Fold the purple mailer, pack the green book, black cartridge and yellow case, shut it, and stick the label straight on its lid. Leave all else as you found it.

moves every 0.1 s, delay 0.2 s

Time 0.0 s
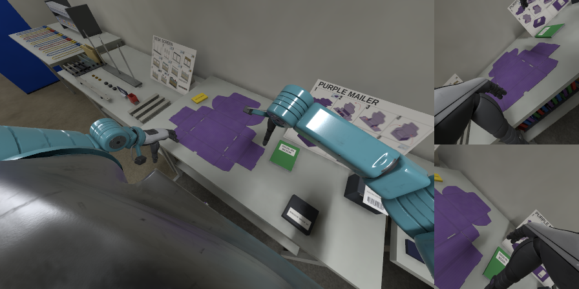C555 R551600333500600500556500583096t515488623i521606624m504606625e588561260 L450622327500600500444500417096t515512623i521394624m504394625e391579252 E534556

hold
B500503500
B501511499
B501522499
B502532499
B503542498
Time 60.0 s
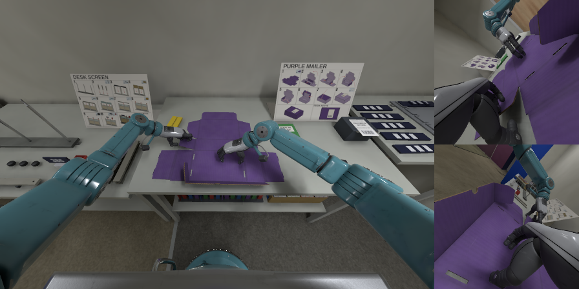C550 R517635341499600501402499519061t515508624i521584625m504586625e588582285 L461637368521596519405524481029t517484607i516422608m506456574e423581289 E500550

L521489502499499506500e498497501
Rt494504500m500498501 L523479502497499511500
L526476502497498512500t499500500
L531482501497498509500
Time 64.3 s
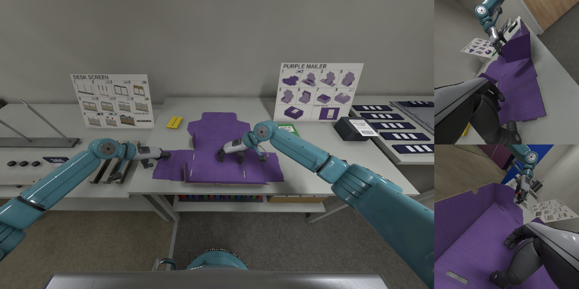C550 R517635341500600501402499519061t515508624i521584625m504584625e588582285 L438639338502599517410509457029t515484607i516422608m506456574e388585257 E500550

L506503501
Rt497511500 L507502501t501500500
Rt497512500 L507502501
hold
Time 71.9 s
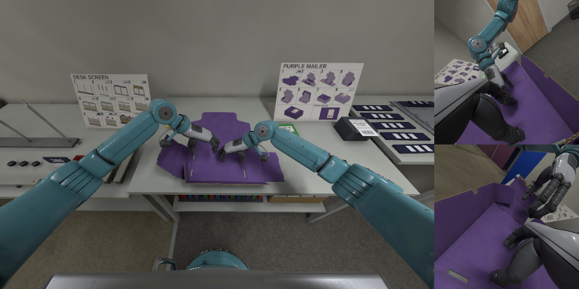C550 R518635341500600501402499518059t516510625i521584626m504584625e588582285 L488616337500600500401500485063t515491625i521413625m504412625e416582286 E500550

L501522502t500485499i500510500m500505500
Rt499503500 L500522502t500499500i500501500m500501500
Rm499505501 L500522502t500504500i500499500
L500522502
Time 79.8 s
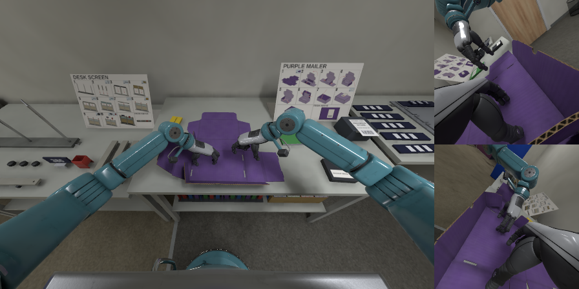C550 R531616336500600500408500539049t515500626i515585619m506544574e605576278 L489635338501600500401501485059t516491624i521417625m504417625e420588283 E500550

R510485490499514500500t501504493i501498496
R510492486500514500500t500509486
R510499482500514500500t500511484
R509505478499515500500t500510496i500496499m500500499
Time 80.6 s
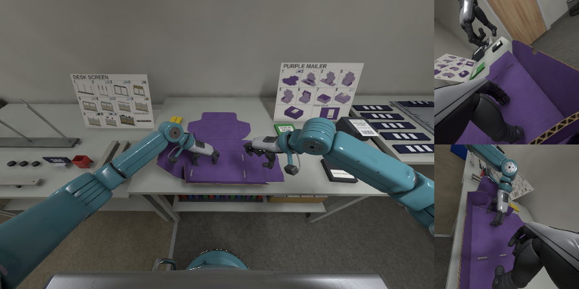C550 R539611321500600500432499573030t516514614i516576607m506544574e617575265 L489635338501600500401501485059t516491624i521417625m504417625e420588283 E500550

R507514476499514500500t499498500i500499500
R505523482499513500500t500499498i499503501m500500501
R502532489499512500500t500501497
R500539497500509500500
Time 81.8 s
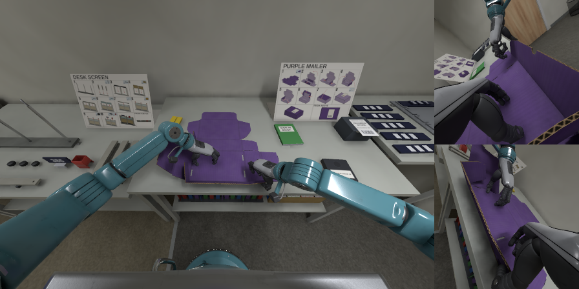C550 R542631319500600500445500584029t516516607i516577608m506544574e616581260 L489635338501600500401501485059t516491624i521417625m504416625e420588283 E500550

R475491524500487500500
R468492515499489500500
R465494506499489500500t500501500
R468497498500486500500
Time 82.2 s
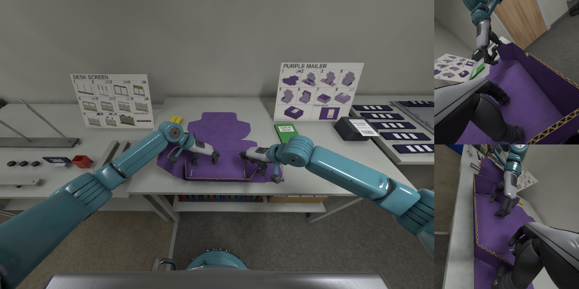C550 R534627329500600500428500569029t516516607i516577608m506544574e608580272 L489635338501600500401501485059t516491624i521417625m504416625e420588283 E500550

R473500493500482500500
R477502490500480500500
R480503488500480500500
R482505486500480500500t501500500
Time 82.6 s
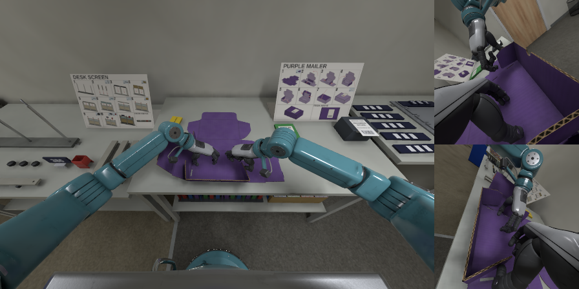C550 R521626328500600500414500552029t515517607i516577608m506544574e602580278 L489635338501600500401501485059t516491624i521417625m504416625e420588283 E500550

R484507485499480500500
R486508484499480500500e492498507
R488507484500481500500
R493505490500488501500
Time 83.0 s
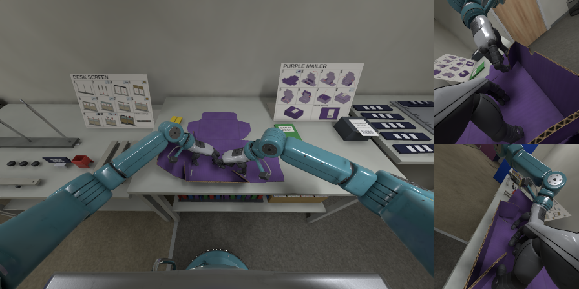C550 R514628321500600500403500525029t516517607i516577608m506544574e598580281 L489635338501600500401501485059t516491624i521417625m504416625e420588283 E500550

Rt501500499
R500502501
hold
hold
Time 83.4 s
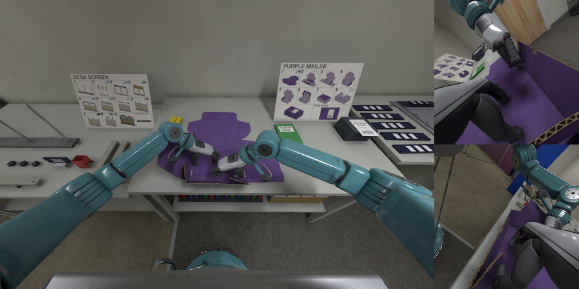C550 R511629317499600500401499510028t516517607i516577608m506544574e597580281 L489635338501600500401501485059t516491624i521417625m504416625e420588283 E500550

Rt500499500
hold
R500500501t499499500
hold
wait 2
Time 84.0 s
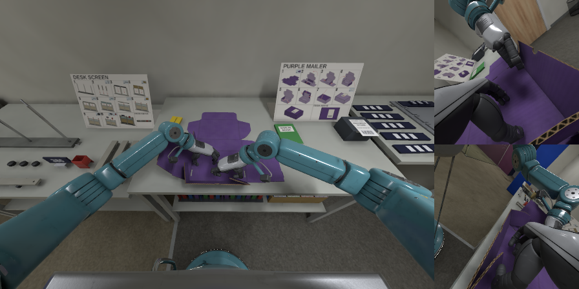C550 R511629317499600500401499511029t516516607i516577608m506544574e597580281 L489635338501600500401501485059t516491624i521417625m504416625e420588283 E500550

hold
R504480501
R509460502
R518457510500504500500
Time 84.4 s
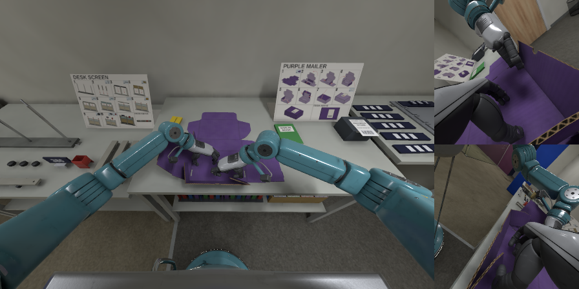C550 R512626317499600500401499511029t516516607i516577608m506544574e598579281 L489635338501600500401501485059t516491624i521417625m504416625e420588283 E500550

R526468518500508501500
R534481526500511503500 L497517499
R539493531500514504500
R542501533500515503500
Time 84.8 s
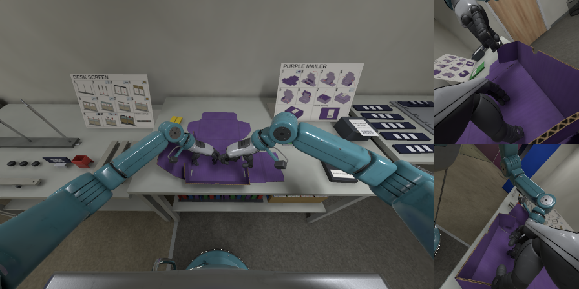C550 R522612323498600501402497520029t516516607i516577608m506544574e606572281 L489635338501600500401501485059t516491624i521417625m504416625e420588283 E500550

R544504531501514502500
R545510521503511501500
R547517510505508500500
R548522503506506499500
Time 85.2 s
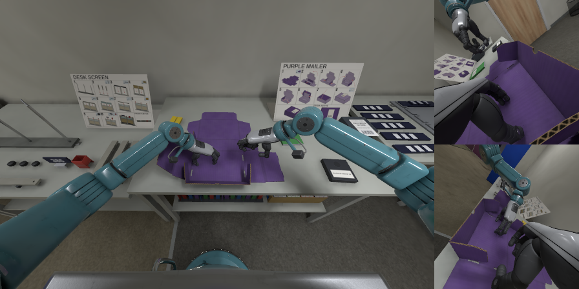C550 R540613334494600504408493539029t516516607i516577608m506544574e614570274 L489635338501600500401501485059t516491624i521417625m504416625e420588283 E500550

R548524501506505498500e522492472
R546526500505505497500
R543529500505504498500
R530537500504503499500
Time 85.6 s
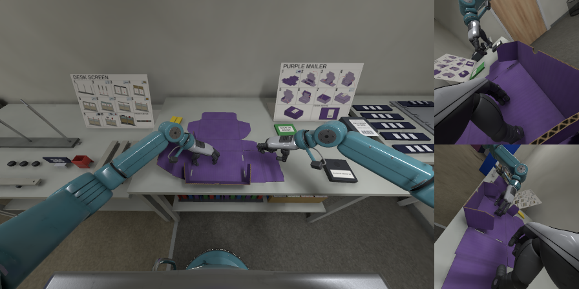C550 R560622335497599513411492545029t516516607i516577608m506544574e623568262 L489636338501600500401501485059t516491624i521417625m504416625e420588283 E500550

R516544501
R504538501
R499524502500500499500
R495511502
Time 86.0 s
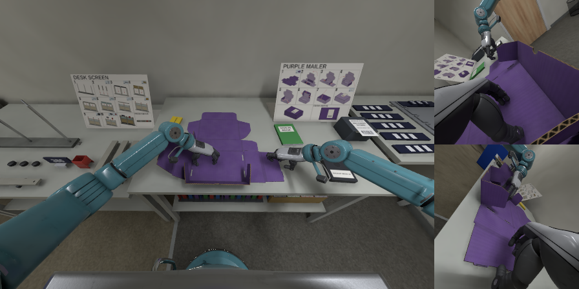C550 R568638335498599516412491547029t516516607i516577608m506544574e623572258 L489636338501600500401501485059t516491624i521418625m504416625e420588283 E500550

R494504501
R493501501
R494501502
R494501502
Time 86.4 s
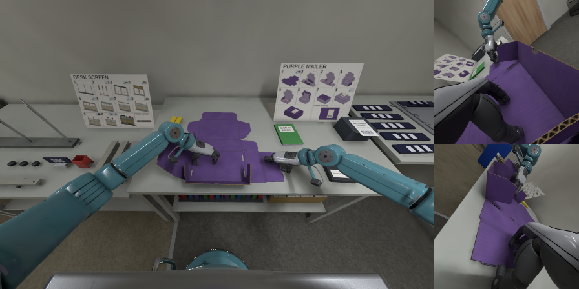C550 R566640335499599517412491547030t515516607i516577608m506544574e622573259 L489636338501600500401501485059t516491624i521418625m504416625e420588283 E500550

Rt501502500
hold
Rt502503499
hold
R496498501500500502500t502504498
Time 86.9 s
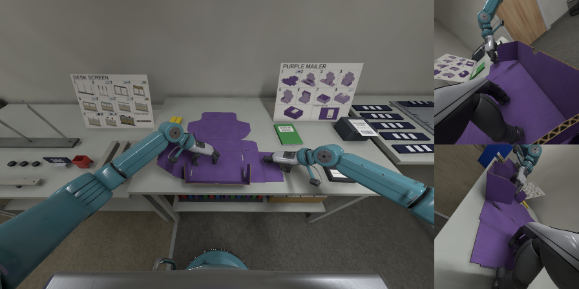C550 R566640335500599517412492547031t515515608i516577608m506544574e621574259 L489636338501600500401501485060t516492624i521418625m504416625e420588283 E500550

R495489501501500503500t502504498
R493482501501500503500
R490479502502500504500t503504498
R487479502502500504500
R485481501501499504500
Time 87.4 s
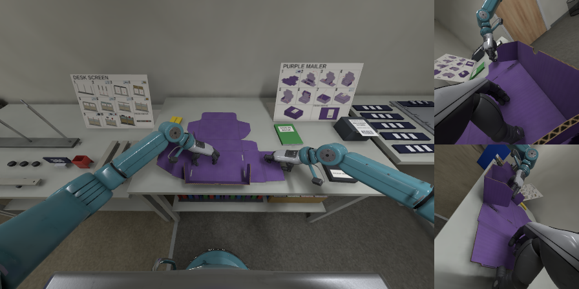C550 R565635335497598518412489547030t515515608i516577608m506544574e623571258 L489636338501600500401501485060t516492624i521418625m504416625e419588283 E500550

R484483501501499504500t503503498
R482485501501500505500
R489489502502500504500
R503495501501500504500
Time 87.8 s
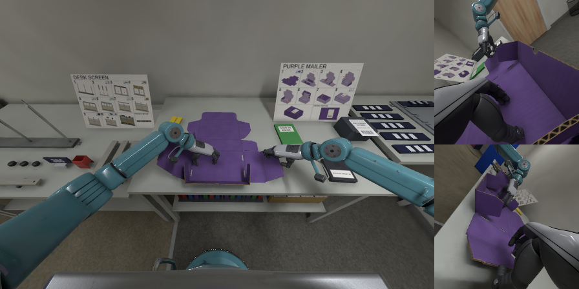C550 R561627335492598521412483545028t516518606i516577608m506544574e624570258 L489636338501600500401501485060t516492624i521418625m504416625e420588283 E500550

R515503501501500504500
R519511501501500503500t501499500
R517517502501500502500t500498500
R513522502e499505497
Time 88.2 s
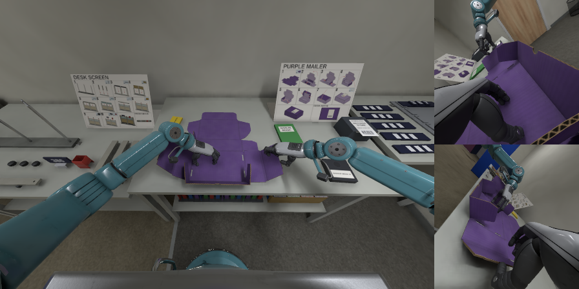C550 R563625335487596523413477545026t518519606i516577608m506544574e625569255 L489636338501600500401501485060t516491624i521418625m504416625e420588283 E500550

R509525503t498498501
R507525505
R500520504500500500500
R491510503t499499500
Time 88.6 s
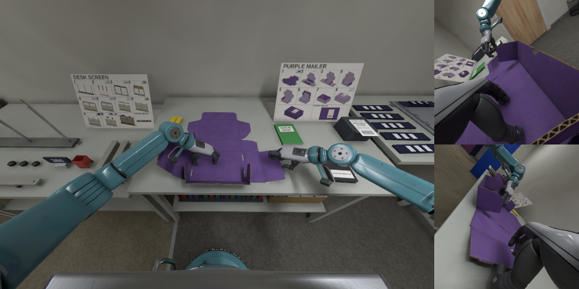C550 R568634335485596523414476544028t517518606i516577608m506544574e624573254 L489636338501600500401501485060t516491624i521418625m504416625e420588283 E500550

R483502502
R481499502
R482491502500499499500
R484478501499498498500
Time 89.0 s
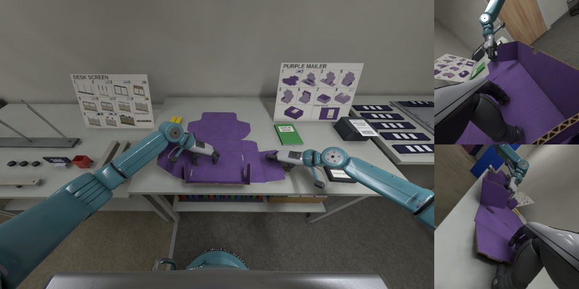C550 R564637336485596524414476544029t516517607i516577608m506544574e622575256 L489636338501600500401501485060t516491624i521418625m504416625e420588283 E500550

R485468501498497497500
R483465501497496495500
R480467501496496493500
R475470501495496492500
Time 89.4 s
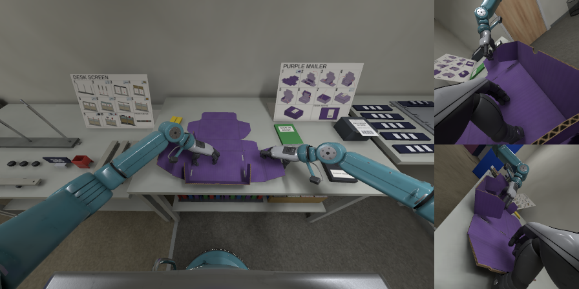C550 R557628336488597522412479542029t516516607i516577608m506544574e623571260 L489636338501600500401501485060t516492624i521418625m504416625e420588283 E500550

R472473502496496493500
R470475502498496496500e488495523
R468479501499496499500
R465482501500495500500
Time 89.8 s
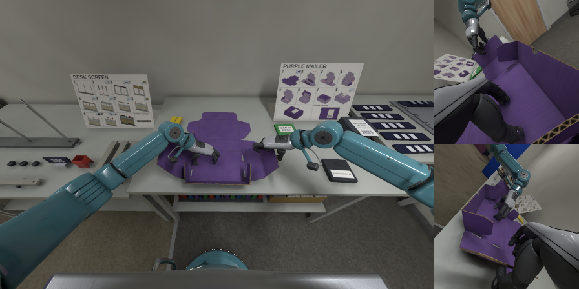C550 R547615336497599516408491537029t516516607i516577608m506544574e618568269 L489636338501600500401501485060t516491624i521418625m504416625e420588283 E500550

R463487501500495500500
R462491501500495500500t501501500
R462496501500495500500
R461501501500495500500
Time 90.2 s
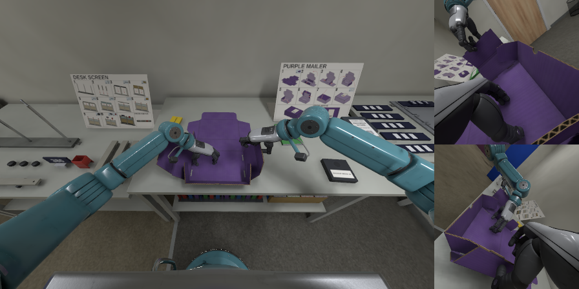C550 R533608335496599516405491531029t516516607i516577608m506544574e611569278 L489635338501600500401501485060t516491624i521418625m504416625e420588283 E500550

R469503501500496500500
R484502501
hold
hold
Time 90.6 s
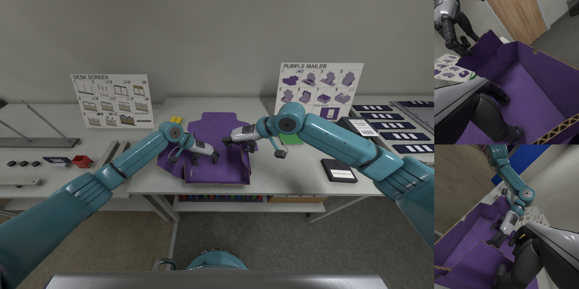C550 R519608335495599516404491525028t517517607i516577608m506544574e603571283 L489635338501600500401501485060t516491624i521418625m504416625e420588283 E500550

hold
R499491517t499500500
R500481533499500500500
R508484544
